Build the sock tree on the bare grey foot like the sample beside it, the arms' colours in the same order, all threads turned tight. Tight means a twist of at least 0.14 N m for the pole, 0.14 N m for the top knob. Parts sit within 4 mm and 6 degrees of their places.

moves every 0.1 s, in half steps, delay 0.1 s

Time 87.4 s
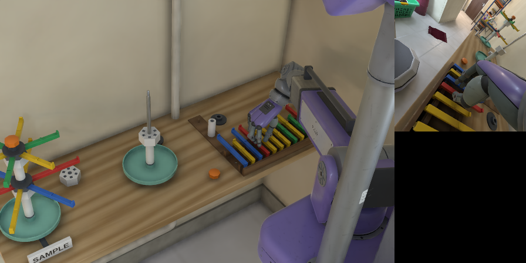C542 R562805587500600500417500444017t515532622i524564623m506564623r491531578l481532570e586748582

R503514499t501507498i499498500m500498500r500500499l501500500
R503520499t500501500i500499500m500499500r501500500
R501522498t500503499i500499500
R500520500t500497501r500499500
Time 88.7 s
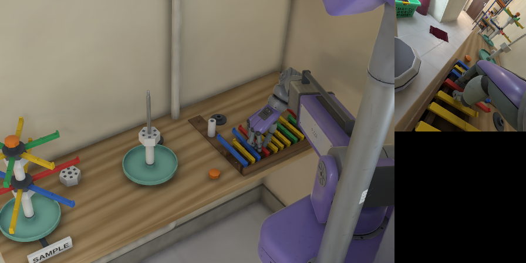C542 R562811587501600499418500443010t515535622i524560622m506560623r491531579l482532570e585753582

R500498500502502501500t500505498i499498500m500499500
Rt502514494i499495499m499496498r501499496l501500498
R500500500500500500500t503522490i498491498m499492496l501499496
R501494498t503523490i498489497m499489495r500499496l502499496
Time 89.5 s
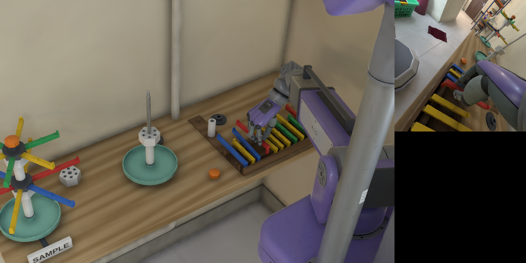C542 R561803587500600500417500445007t515537622i524558622m506559623r492530573l484531563e585748582

R392452497500518500500r500499496l500500497
R387456498500518500500
R384458499501518503500r500499496l500500498
R384460499501520503500
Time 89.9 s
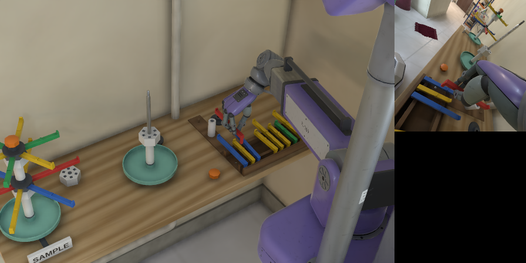C542 R538793587501600500411501455007t515537622i524558622m506559623r492529569l484530559e569738579

R384460499501520503500m500489495r500500496l500501498
R383458498499520502500
R384458499499520502500
R384460499501520503500r500500497
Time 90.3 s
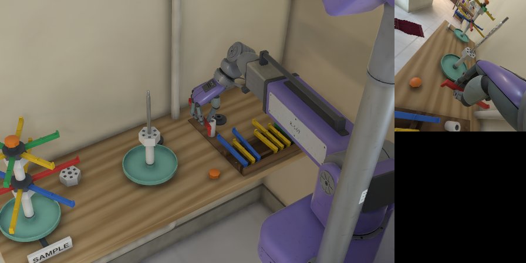C542 R513784587501600500405501469006t515537622i524557622m507559623r492529566l483531557e551732577

R385460497501518503500
R385460497501518503500
R385460497501520503500
R395466495501518503500t504523490
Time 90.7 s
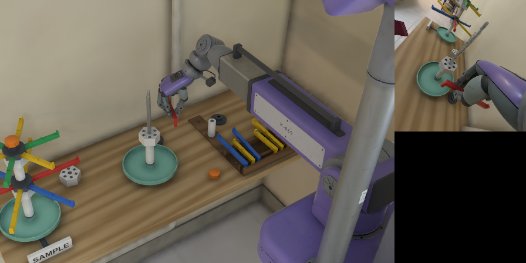C542 R489776586501600500402501482006t515537622i524557622m507559623r492528564l483531556e531725574

R421486485501514503500
R453506477501508503500
R482510481
R497502492500502500500
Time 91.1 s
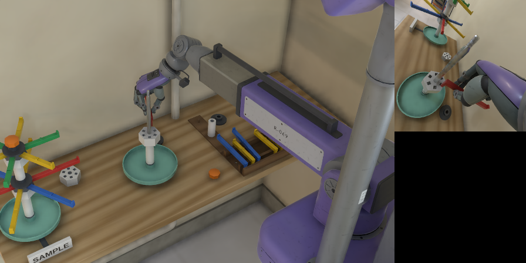C542 R474774583501600500401501490006t515537622i524558622m507559623r492528564l483531556e518722570

R503498499
hold
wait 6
Rt505522490m498488494
hold
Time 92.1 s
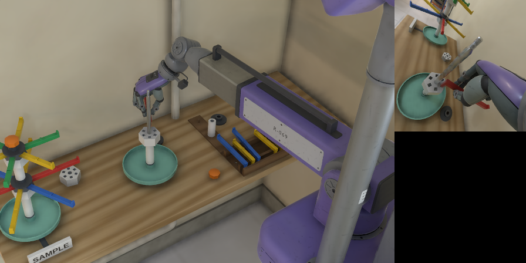C542 R474774582501600500400501491006t515537622i524558622m507559623r492528564l483531556e517723569

hold
R506502501505510504500
R508506501506518505500
R504506500505514504500
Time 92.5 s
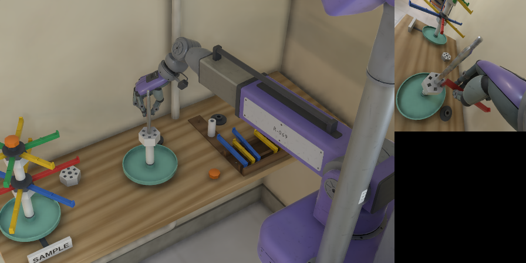C542 R474775583500600501400500493006t516537622i524558622m506558622r492528564l483531556e518723568

R499508502
R499510502
R500510500
hold
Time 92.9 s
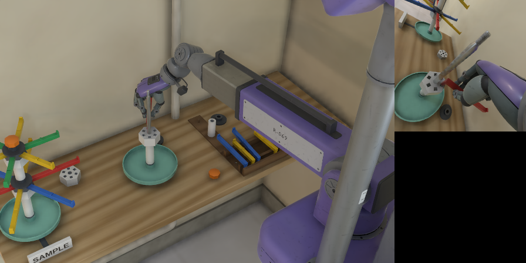C542 R474777583498600503400498499006t516537622i524558622m506558622r492528564l483531556e519725566

R503504497
R503502499
hold
hold
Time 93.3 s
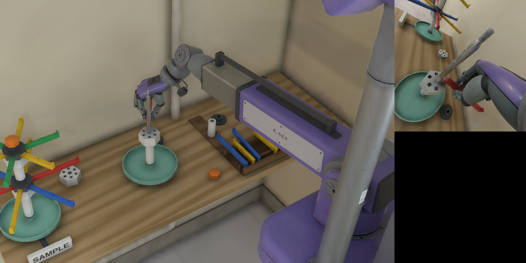C542 R474778583498600503400498499006t516536622i524558622m506558622r492528564l483531556e519726566

R503486499t502523489m499490495
R505476498
R505480498
hold
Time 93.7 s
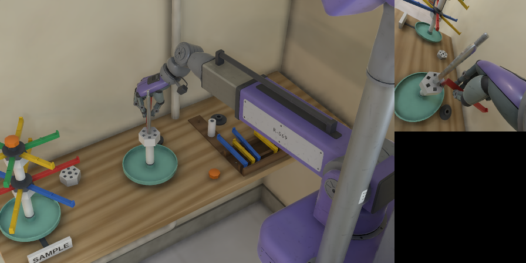C542 R475775583498600503400498499006t516537622i524558622m505558622r492528564l483531556e519724566

hold
hold
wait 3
R502500496505492498500
R500504496511484496500
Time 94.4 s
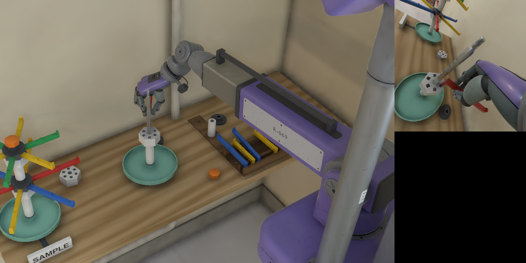C542 R475775583498600504400498499006t516537622i524558622m505558622r492528564l483531556e519723566

R499508497510488498500
R498508499
R500508500
R500510500
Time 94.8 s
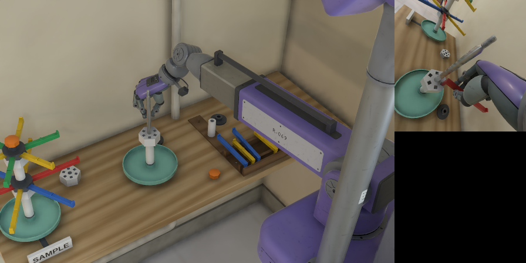C542 R474776583499600509400500492006t516537622i524558622m505558622r492528564l483531556e518724565

Rt502522490i497488496
hold
R503498499
hold
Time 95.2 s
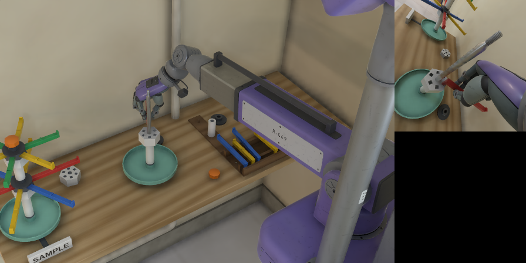C542 R474778583499600509400500492006t515537622i524558622m505558622r492528564l483531556e518725565

hold
R503506499
R503514499503500499500
R503516499
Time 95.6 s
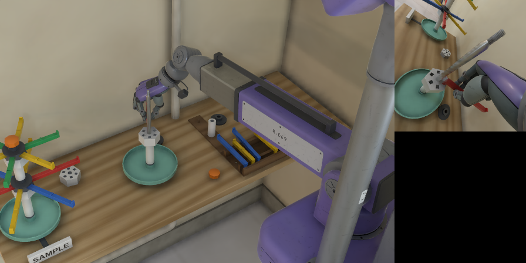C542 R474779583499600509400500492006t515537622i524558622m505558622r492528564l483531556e518726565

R501514498
hold
hold
hold
